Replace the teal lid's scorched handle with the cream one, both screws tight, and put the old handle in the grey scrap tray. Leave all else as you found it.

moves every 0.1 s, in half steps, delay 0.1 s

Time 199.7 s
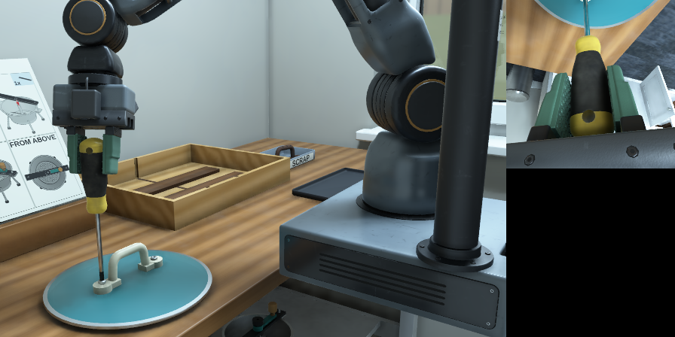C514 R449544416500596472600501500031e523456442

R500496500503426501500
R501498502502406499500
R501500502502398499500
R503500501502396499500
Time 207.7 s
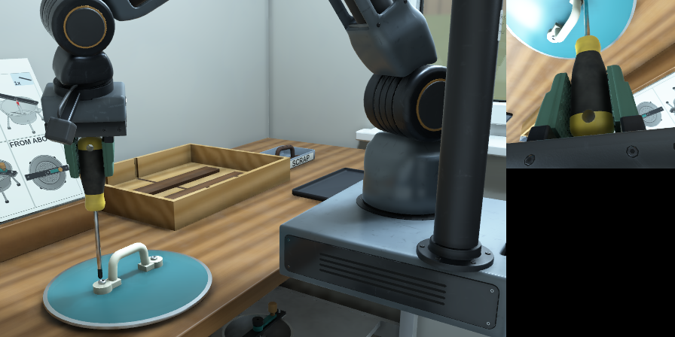C514 R448543417492596525405500469031e522458432

R499500498503396501500
R497500499502396499500
R500498500502396499500
R500498500502398499500
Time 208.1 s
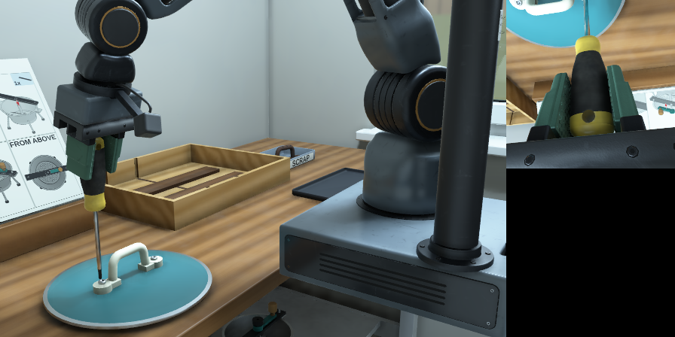C514 R448543417475596509466500406031e530453437

R500498500502416499500
R500502500500440500500
R499504498501468502500
R500508500
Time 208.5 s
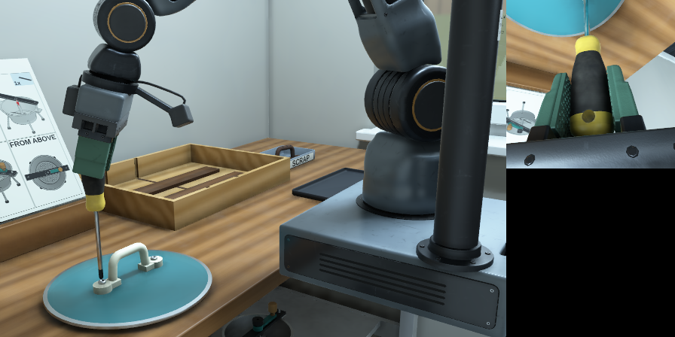C514 R448543417473596497511500401031e531452439

R502512499500498500500
R500510500499504498500
R498506501500522500500
R500506500500546500500
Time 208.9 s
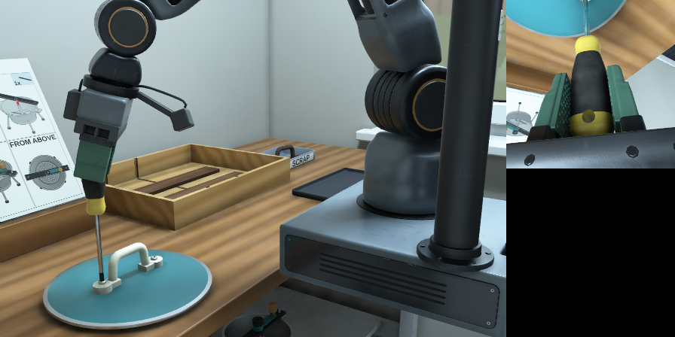C514 R448544417473596498509500400031e531452439

R501506502498572501500
R501506502497592499500
R499506503497602499500
R501506502497606499500
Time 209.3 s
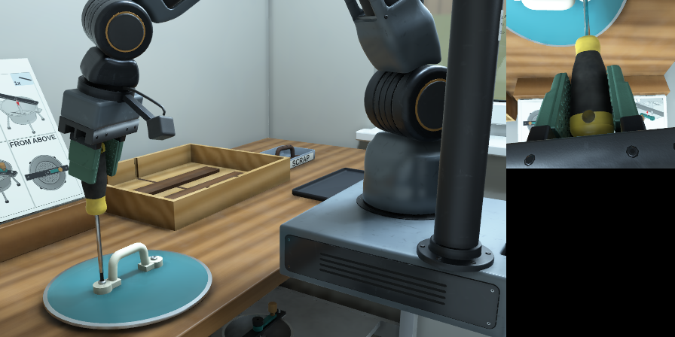C514 R448544417478596516445501416031e528454435

R501506502496608502500
R503506501496608502500
R500508500498608501500
R500508500498606501500
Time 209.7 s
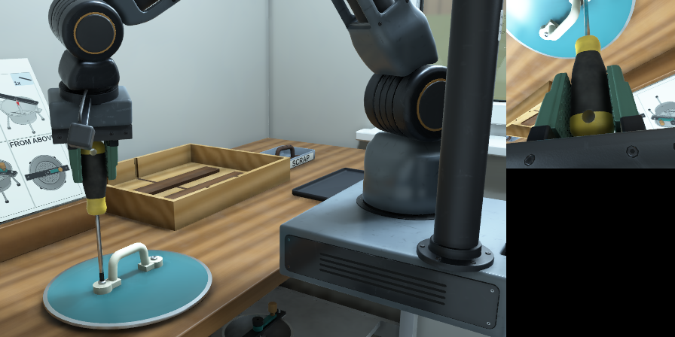C514 R449544417493596526404501472031e523458433

R503508501496608502500
R503508501497608504500
R502508499499608503500
R500508500498606501500
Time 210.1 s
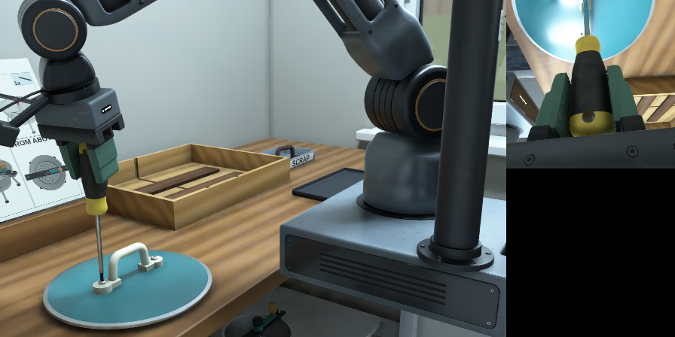C514 R449544417516596521419501559031e515464432

R500508500498606501500
R500508500498608501500
R500508500501608502500
R500508500501608502500
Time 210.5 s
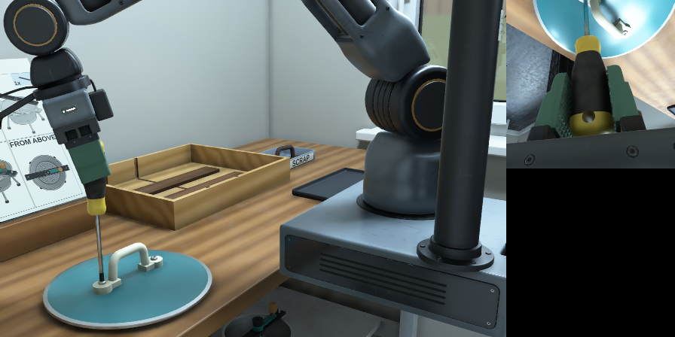C514 R449544417527596502487501599031e512465435

R500508500500608500500
R500508500500606500500
R499508498500606500500
R497508499502608499500
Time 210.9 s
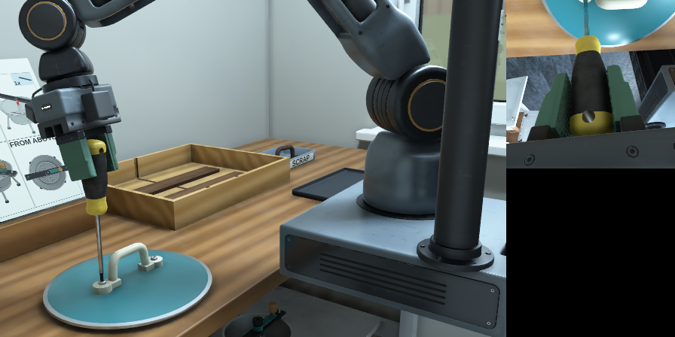C514 R449544416520596482562502578031e515462439

R497508499502610499500
R498508501500606500500
R498508501500588500500
R498508501502564499500
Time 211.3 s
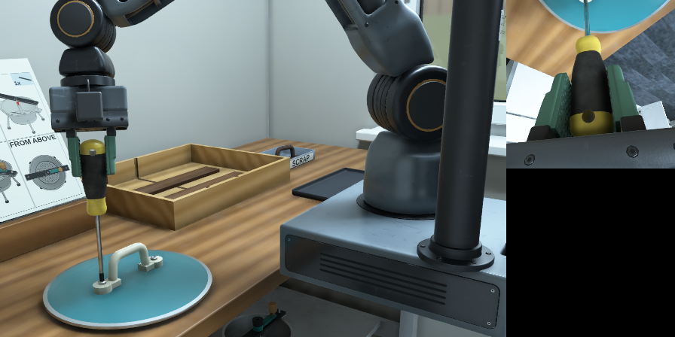C514 R449544416503596472599501515031e521457442

R498508501502536499500
hold
hold
R501500502
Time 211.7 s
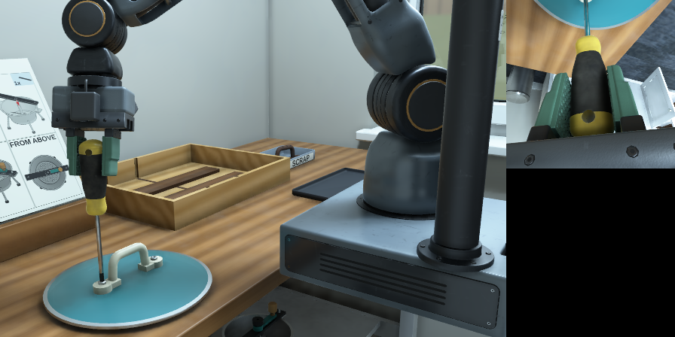C514 R449544416499596472600501499031e523456442

R501494502502498499500
R501492502502478499500
R503492501503454501500
R502498499503426501500
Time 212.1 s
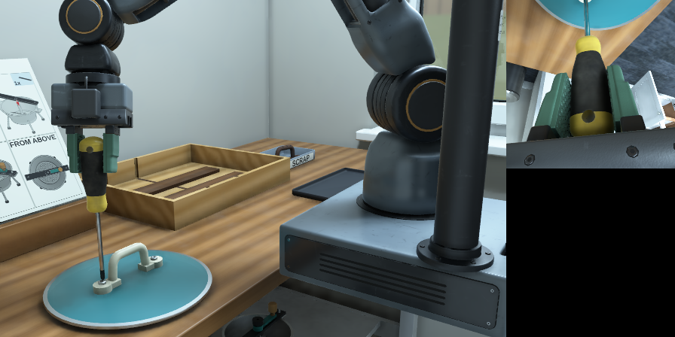C514 R449543416504596474599501516031e522457442

R503500501502404499500
R501500502502398499500
R501500502502394499500
R503500501502396499500
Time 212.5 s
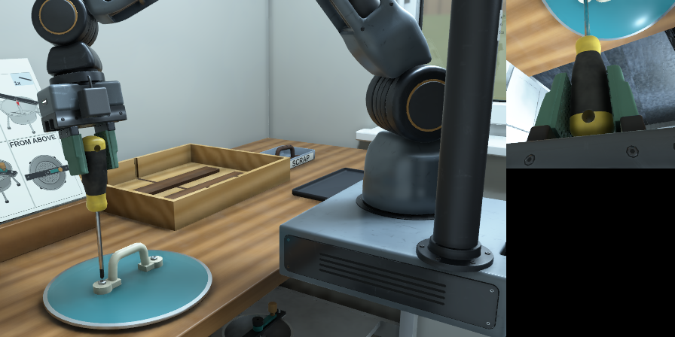C514 R449543416519596482568501574031e517460440

R501500502502396499500
R499500503502396499500
R501500502500394500500
R501498502500394500500
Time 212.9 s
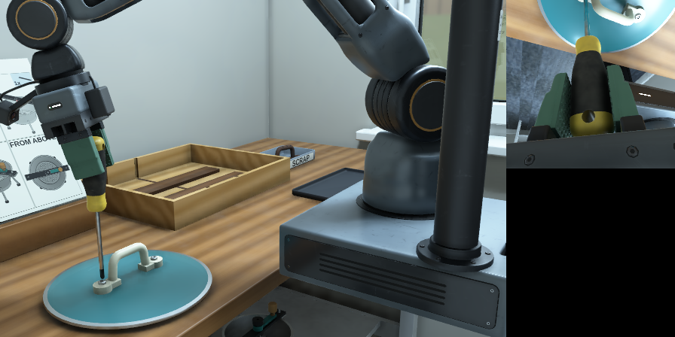C514 R449543417526596504483501599031e513465435

R498498501502394499500
R498498501503396501500
R498500501503396501500
R498498501502394499500
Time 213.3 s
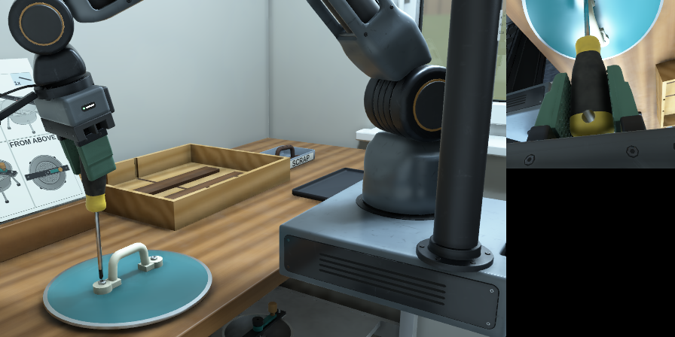C514 R449543417515596522417500556031e516463432

R498498501502394499500
R497498499500396500500
R499498498500396500500
R497500499502394499500
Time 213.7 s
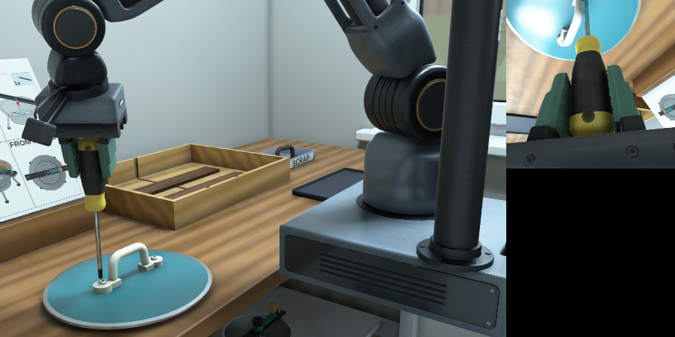C514 R448543417497596526401500489031e520460432

R497498499503394501500
R500498500502396499500
R500498500502396499500
R499500498502394499500
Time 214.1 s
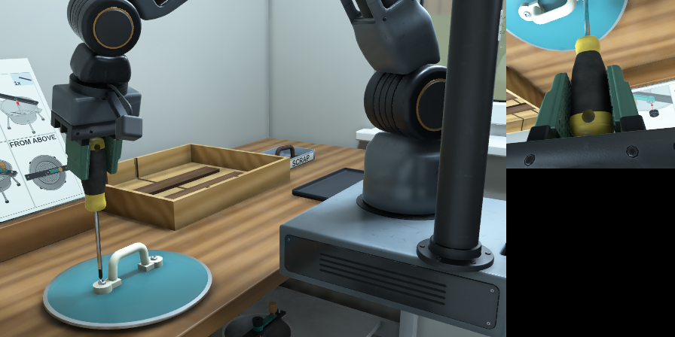C514 R448543417479596517439501421031e527455435

R499500498502398499500
R500498500501416502500
R500500500501438502500
R502504499502468499500
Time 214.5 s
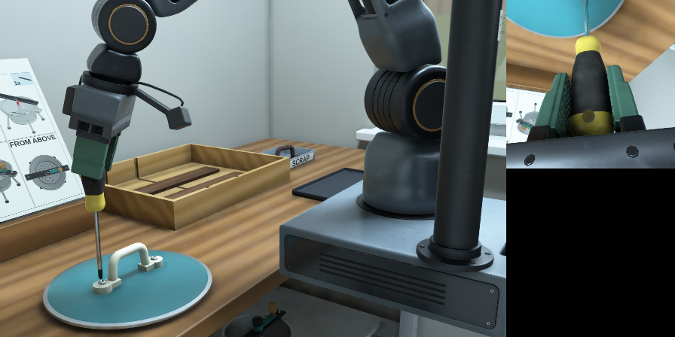C514 R448543417473596498508500400031e532452439

R500510500
R500512500500498500500
R500508500500504500500
R500506500500522500500
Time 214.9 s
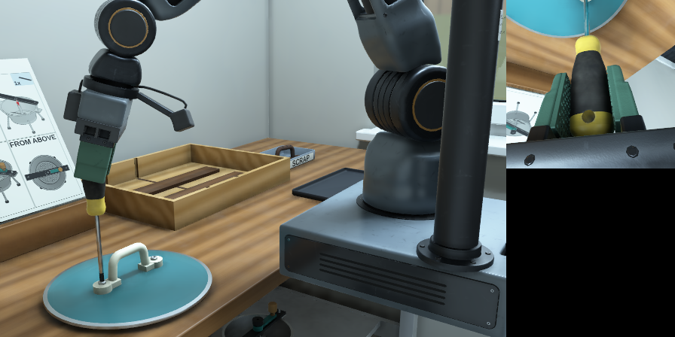C514 R448545417473596497513501401031e531452439

R500508500498546501500
R501508502498574501500
R499508503497594499500
R499508503497604499500
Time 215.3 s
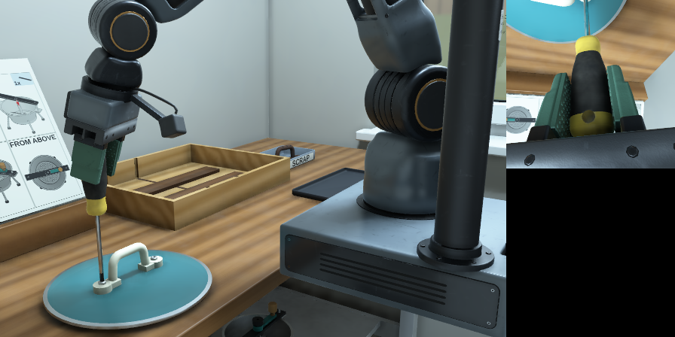C514 R448545417475596511461501408031e529454436

R501510502498606501500
R501510502498606501500
R501510502498606501500
R501510502498604501500
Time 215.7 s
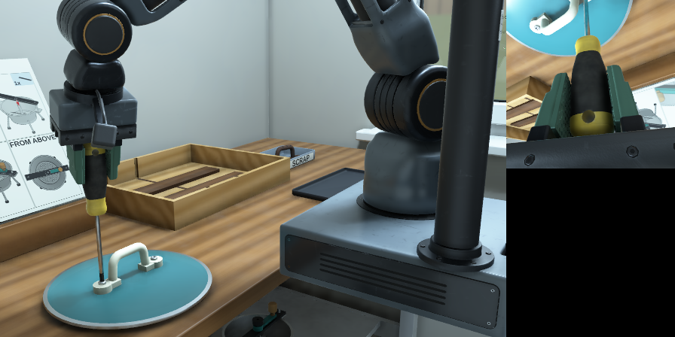C514 R448545417488596524411501454031e525457433

R501512502498606501500
R501512502498606501500
R503512501498606501500
R503514501499606503500
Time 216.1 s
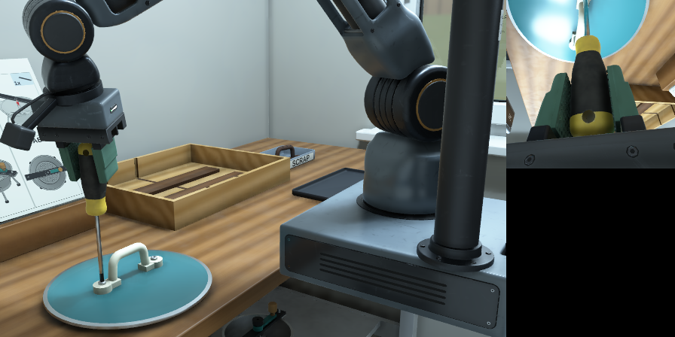C514 R449545417509596525405501531031e517462431

R503514501499606503500
R500514500498606501500
R500514500498606501500
R500516500500606500500
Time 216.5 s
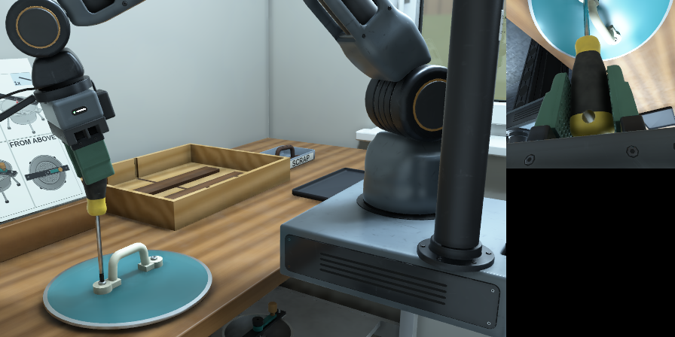C514 R449545417525596511456501590031e513465433

R500516500500606500500
R500516500500606500500
R499516498500602500500
R499516498502582499500
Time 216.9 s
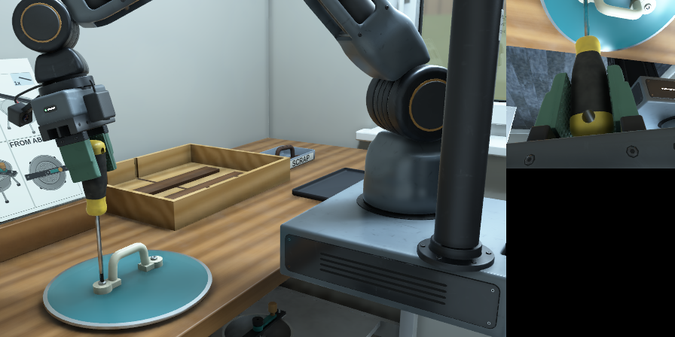C514 R449545417525596489533502594031e512464437

R500516500502560499500
R500516500502534499500
hold
hold
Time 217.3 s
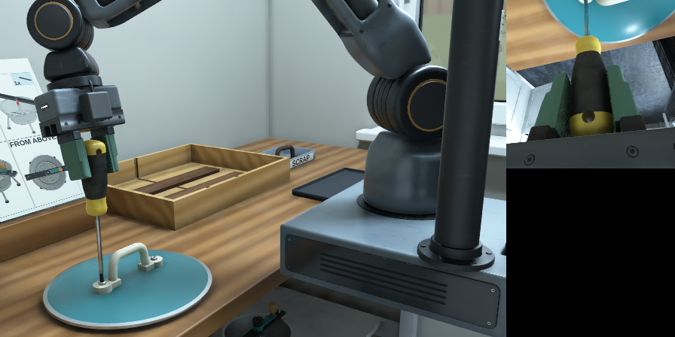C514 R449545416520596481565502576031e515462439

hold
R501516502503516501500
R500518500503532501500
R500516500503550501500
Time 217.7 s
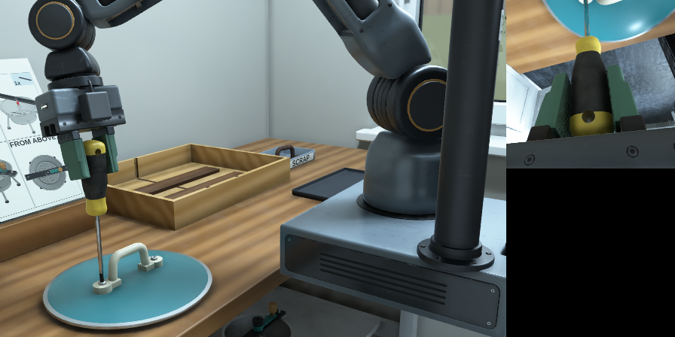C514 R449545416517596479573502568031e516461440

R500516500502564499500
R500516500502570499500
R500516500500570500500
R500516500499558498500
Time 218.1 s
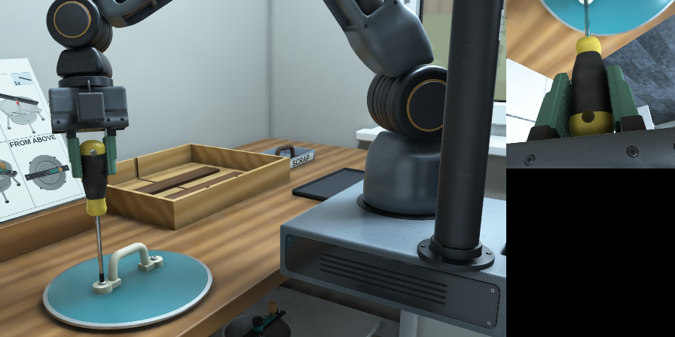C514 R449545416505596474597502526031e520458441

R498516501501544497500
R499516498501526497500
hold
hold
